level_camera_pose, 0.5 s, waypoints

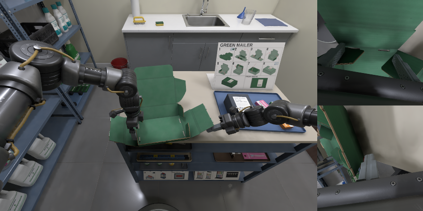R 254 595 370, -76 64 7, 64 77 0, 0. L -114 592 381, 0 100 0, 0 0 100, 110. Base. Head 0 48. Camera 1522, 0 74 67, 100 0 0
R563649343424564507564577500000 L472648345500600500500500600110 B500500500 E500500

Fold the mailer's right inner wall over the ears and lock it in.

R563649342 L470632349500600497500503600110
